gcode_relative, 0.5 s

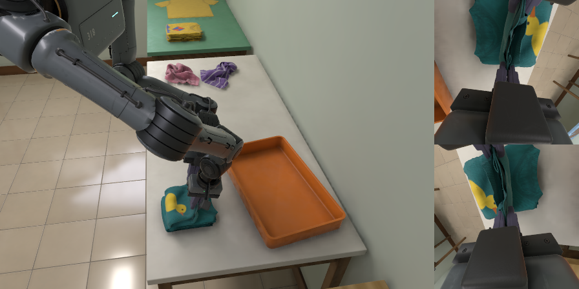R 317 -79 104, -32 7 -94, 90 33 -28, 9. L 279 27 103, -20 -26 -95, -90 -33 28, 7. Base. Camera 507 -782 933, -13 76 -63, 98 18 0

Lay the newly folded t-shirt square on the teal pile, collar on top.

T1 G91 G1 X5.6 Y1.9 Z-8.6 A-1.4 B2.8 C-0.1 S4.3
T2 G91 G1 X5.1 Y1.7 Z-9.2 A-0.7 B3.3 C0.0 S4.6
